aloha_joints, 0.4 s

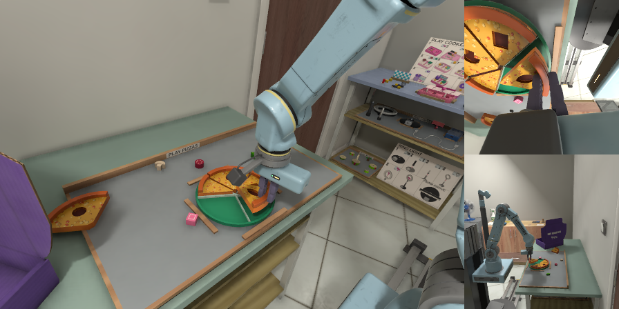R joints -6 15 -7 133 -6 37 64, 405 0 878, 0 0 -100, -98 -21 0, 11. Torso joints 430. Base. Camera 160 342 1240, 60 -58 -55, -65 -75 8
[-0.107, 0.259, -0.123, 2.326, -0.102, 0.648, 1.124, 0.15, 0.430, 0.000, 0.000, 0.000]

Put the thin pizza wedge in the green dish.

[-0.108, 0.272, -0.137, 2.329, -0.094, 0.640, 1.162, 0.10, 0.430, 0.000, 0.000, 0.000]
